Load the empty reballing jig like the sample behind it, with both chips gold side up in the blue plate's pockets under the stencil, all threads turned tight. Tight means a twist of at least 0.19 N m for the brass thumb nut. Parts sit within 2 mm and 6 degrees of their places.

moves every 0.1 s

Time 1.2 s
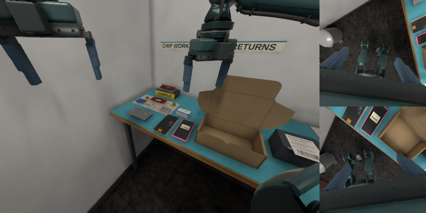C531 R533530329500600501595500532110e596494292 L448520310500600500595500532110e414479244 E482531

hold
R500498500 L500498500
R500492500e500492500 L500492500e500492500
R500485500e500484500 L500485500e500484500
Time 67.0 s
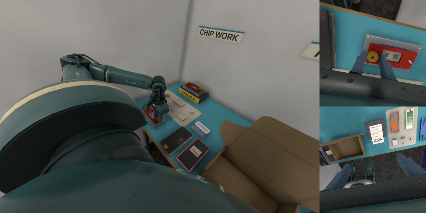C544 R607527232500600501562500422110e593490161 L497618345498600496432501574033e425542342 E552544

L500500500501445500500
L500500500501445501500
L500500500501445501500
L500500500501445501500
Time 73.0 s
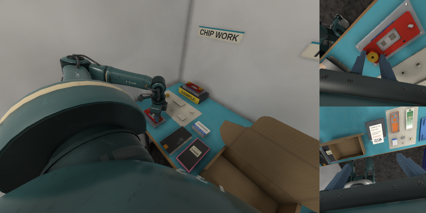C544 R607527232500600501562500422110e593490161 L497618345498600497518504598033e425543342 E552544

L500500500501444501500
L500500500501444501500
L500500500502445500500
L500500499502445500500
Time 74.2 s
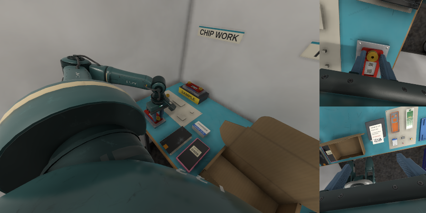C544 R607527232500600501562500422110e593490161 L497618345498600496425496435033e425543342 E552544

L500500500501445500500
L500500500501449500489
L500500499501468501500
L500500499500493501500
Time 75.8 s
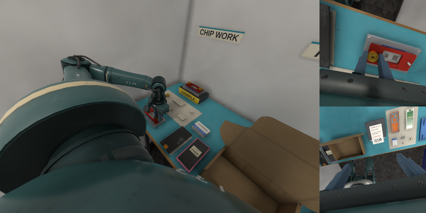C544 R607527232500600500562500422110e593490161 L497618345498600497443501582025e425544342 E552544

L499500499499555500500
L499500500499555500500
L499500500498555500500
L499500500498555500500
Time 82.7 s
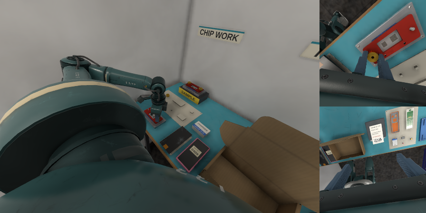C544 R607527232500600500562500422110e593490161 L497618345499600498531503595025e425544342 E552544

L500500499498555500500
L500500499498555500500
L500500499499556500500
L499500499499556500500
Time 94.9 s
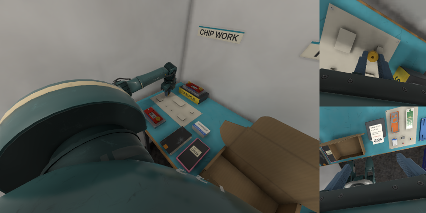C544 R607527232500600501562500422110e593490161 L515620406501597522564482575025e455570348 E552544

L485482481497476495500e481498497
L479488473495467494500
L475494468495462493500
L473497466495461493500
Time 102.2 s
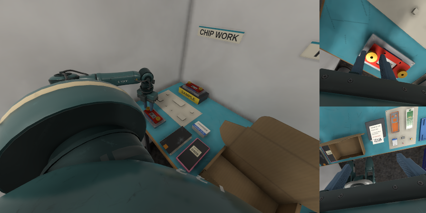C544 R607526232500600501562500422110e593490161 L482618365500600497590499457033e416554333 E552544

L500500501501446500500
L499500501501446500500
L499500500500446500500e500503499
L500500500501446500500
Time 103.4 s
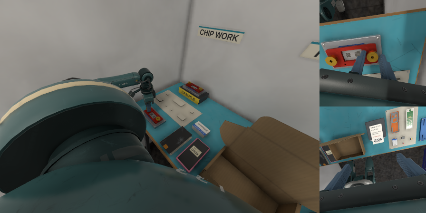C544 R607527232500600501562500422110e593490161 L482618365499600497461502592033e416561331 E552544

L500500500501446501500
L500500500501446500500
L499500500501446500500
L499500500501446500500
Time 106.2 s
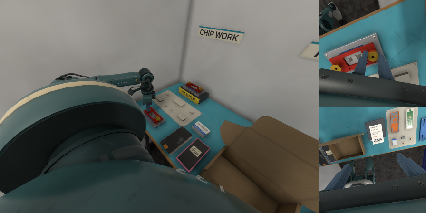C544 R607527232500600501562500422110e593490161 L482618365499600498504502600025e416557332 E552544

L499501500498554500500
L499500501499555500500
L499500501500555500500e500492502
L500500501500554500500
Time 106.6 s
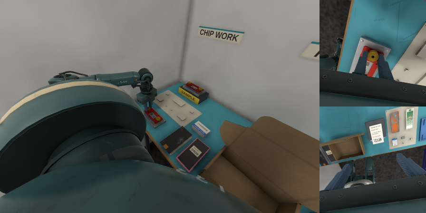C544 R607527232500600501562500421110e593490161 L482618365500600498575502566025e415555332 E552544

L500500501500554500500
L500500501499554500500
L500501501499554500500
L501501502500554500500
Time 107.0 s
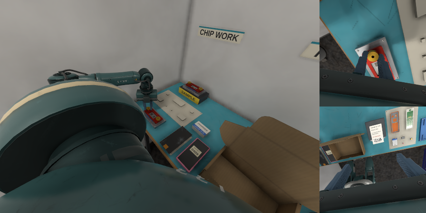C544 R607526232500600501562500422110e593490161 L482618365500600497600500502025e415554333 E552544

L501501501500554500500
L501501501499554499500
L502501501499551499500
L502500501500532499500
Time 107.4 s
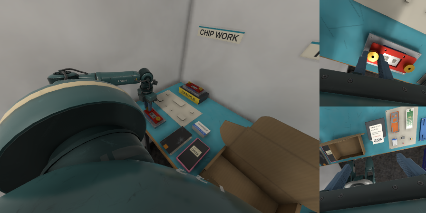C544 R607526232501600501562500422110e593490161 L481618365499600496568498427025e416553333 E552544

L502500501500512499500
hold
hold
L500500500500500500500
hold
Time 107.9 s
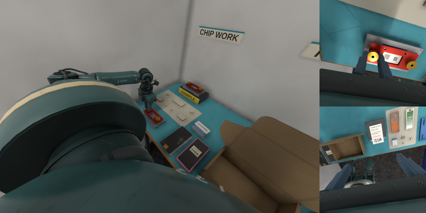C544 R607526232500600501562500422110e593490161 L481618365499600496564498423025e416553333 E552544

hold
hold
L502500501500498499510
L502500501500494499508
L501500500501476500500
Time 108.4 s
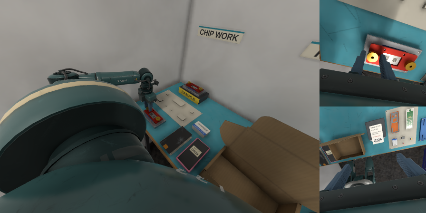C544 R607526232500600501562500422110e593490161 L482618365500600496567497426033e416553333 E552544

L500500500501458500500
L500500500501448500500
L500500501501445500500
L500500500501445500500
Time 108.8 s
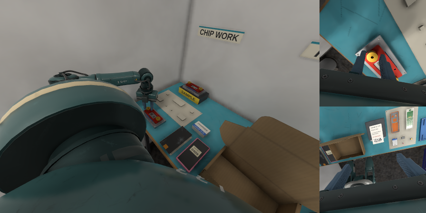C544 R607526232500600501562500422110e593490161 L482618365500600498599500487033e416555333 E552544

L499500500500445500500e499501499
L499500500500444500500
L500500500501444500500
L500500500501445500500
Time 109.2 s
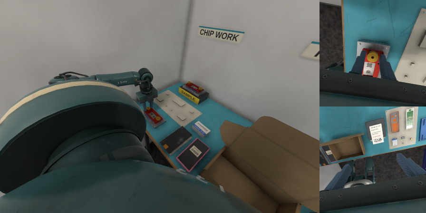C544 R607526232500600501562500422110e593490161 L482618365500600497583501556033e415556332 E552544

L500500500501445500500
L499500500501444501500
L499500500500445500500
L500501500500445500500e501503500
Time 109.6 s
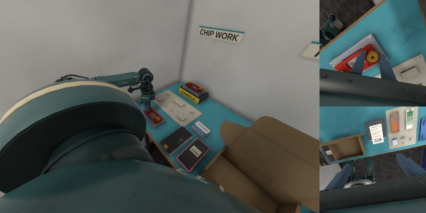C544 R607526232500600501562500422110e593490161 L481618365499600498516502599033e416559331 E552544

L500501500501444500500
L500500500501445501500
L499500500501445500500
L499500500501444500500
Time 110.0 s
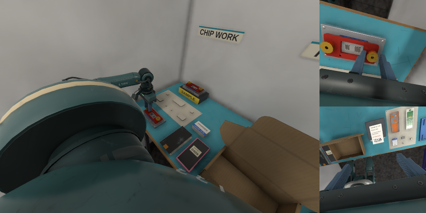C544 R607526232500600501562500422110e592490161 L481618365499600497431501572033e416561331 E552544

L500500500501444500500
L500500500501445501500
L499500500501445501500
L499500500501445500500e502509497
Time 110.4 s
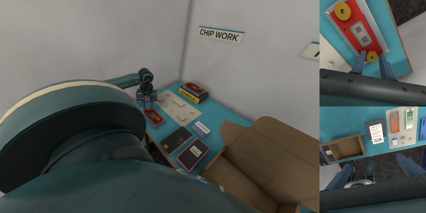C544 R607526232500600501562500422110e593490161 L482618365498600497400499508033e417566330 E552544

L499500500501445500500
L500499500501445500500
L500500500500444500500e501503499
L500500500501444500500
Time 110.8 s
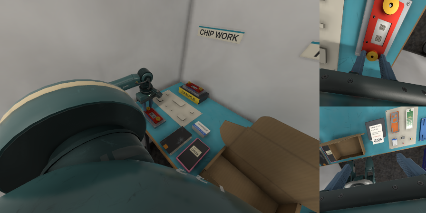C544 R607527232500600501562500422110e593490161 L482618365499600497426497433033e418570328 E552544

L499500500501445501500e502507498
L500500500501445500500
L500500500501449500489
L500500499500468500500
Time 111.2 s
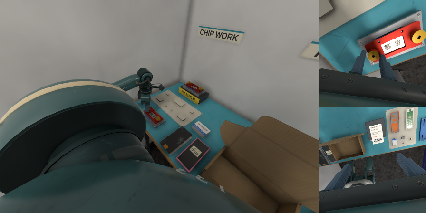C544 R607526232500600500562500422110e593490161 L482618365500600497507497400032e419574327 E552544

L500500500500493500500
L500500501500522500500
L500500501499543500500
L500500500499552500500
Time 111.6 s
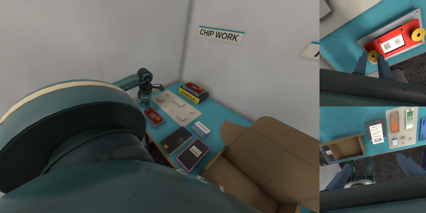C544 R607526232500600501562500422110e593490161 L481618365500600496484496401025e419572328 E552544

L501500500499555500500
L501500499499556500500
L501500498499556500500
L500500498498556500500
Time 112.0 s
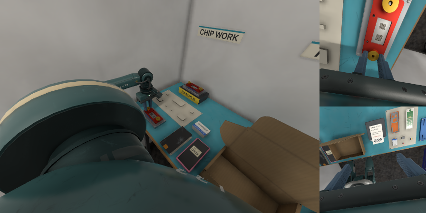C544 R607526232500600500562500422110e593490161 L482618365499600498418498444025e417566330 E552544

L500500497498556500500
L500500497498555500500
L499500497498555501500
L499500497498555501500
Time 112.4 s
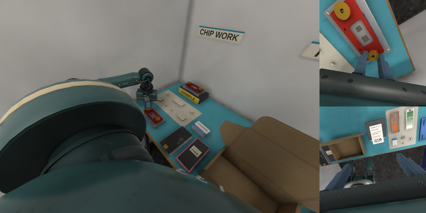C544 R606526232500600500562500422110e592490161 L482618366499600498402500522025e416561331 E552544

L498500497498556501500
L498500497499556501500
L497500498499556501500
L497500498498555501500
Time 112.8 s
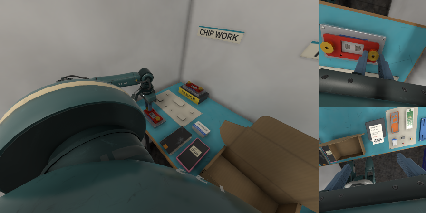C544 R606527232500600500562500422110e592490161 L482618365500600498441501581025e416559332 E552544

L497500499498555501500
L497500499499555501500
L497500500500555501500e500492502
L497500500500555501500
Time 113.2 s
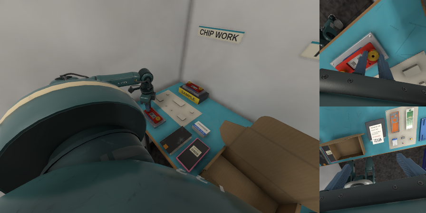C544 R606527232500600501562500422110e592490161 L482618365501600498529502596025e415556332 E552544

L497500501500556501500
L497500502500556501500
L498500502500555501500
L498501502500555501500
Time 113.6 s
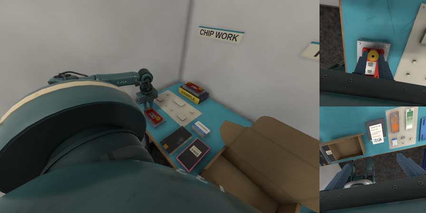C544 R607527232500600501562500422110e592490161 L482618365501600497585501552025e415555332 E552544

L499501503500555501500
L499501503500555500500
L500501503500555500500
L501501503500555500500e501493503
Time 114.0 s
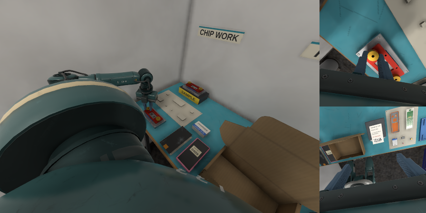C543 R607527232500600501562500422110e593490161 L481619365500600497593499463025e415554333 E552544

L501501502500551499500
L502500502500533499500
hold
hold
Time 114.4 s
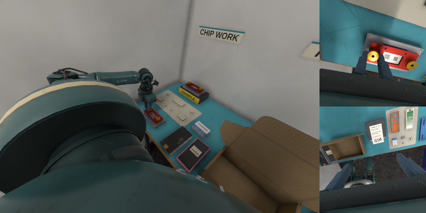C544 R607526232500600501562500422110e593490161 L481618365499600496565498424025e416552333 E552544

hold
L500500500500500500500
hold
hold
L501500500
L500500500500500500500
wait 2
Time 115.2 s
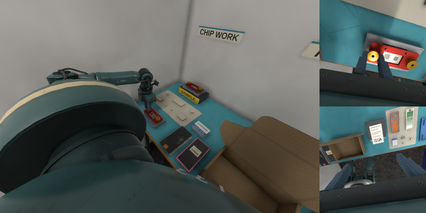C544 R607526232500600501562500422110e592490161 L481618365499600496564498423025e415552333 E552544

hold
L501500501500498499510
L502500501501494499508
L502500501501476500500
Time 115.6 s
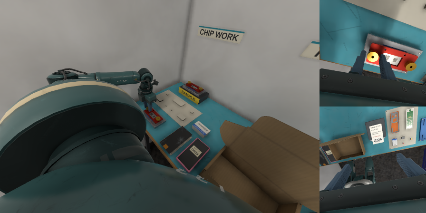C544 R607526232500600501562500422110e593490161 L481618365500600497570498429033e415553333 E552544

L501500500501458500500
L500500500501448500500
L499501500500446500500
L499500501500445500500e500500500
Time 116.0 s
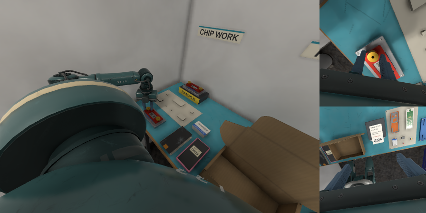C544 R607526232500600501562500422110e593490161 L481619365500600497600500497033e415554333 E552544

L500500501501444500500
L500500500501444500500
L500500500501445500500
L500500500501445500500
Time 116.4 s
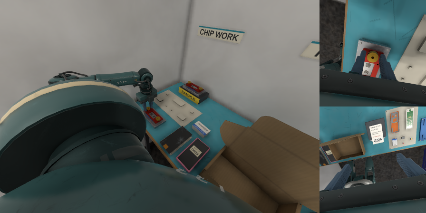C544 R607526232500600501562500422110e593490161 L481618365500600498570502571033e415555332 E552544

L500500500501445500500
L499500500501445500500
L499500500500444500500
L499500500500444500500e501502500
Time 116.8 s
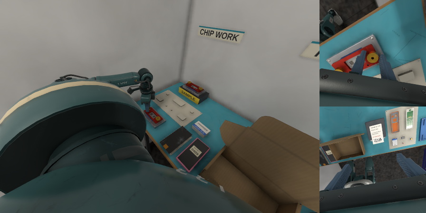C544 R607526232500600501562500422110e593490161 L481618365500600497495503600033e415558331 E552544

L500500500501445501500
L500500500501445501500
L500500500501444500500
L499500500501444500500
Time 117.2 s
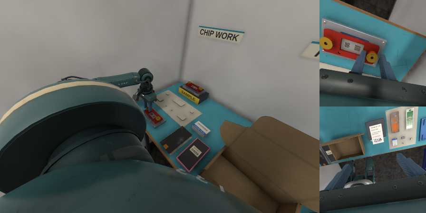C544 R607526232500600501562500422110e592490161 L481618365499600497423501564033e416560331 E552544

L499500500501445500500
L500500500501445500500
L500500500501445500500e502506499
L499500500500445500500
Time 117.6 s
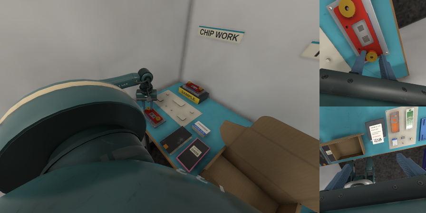C544 R607526232500600501562500422110e592490161 L481618365499600497401499488033e416564330 E552544

L499500500501444501500
L500500500501444501500
L500500500501445500500
L499500500501445500500
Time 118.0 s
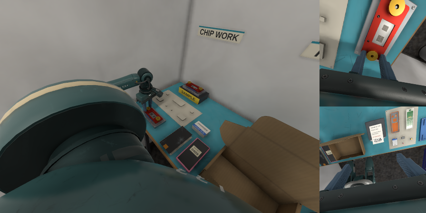C544 R607526232500600501562500422110e592490161 L481618365499600497441497419033e417569329 E552544

L500500500501445500500e502506498
L500500500501445500500e500500500
L500500500500448500489
L500500500500468500500
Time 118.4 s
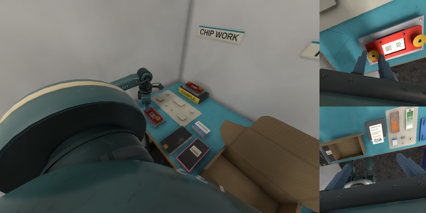C544 R607526232500600501562500421110e592490161 L481618365500600496507497400028e418571328 E552544

L500500500500494500500
L500500501500522500500
L500500501500542500500
L501500500499552500500
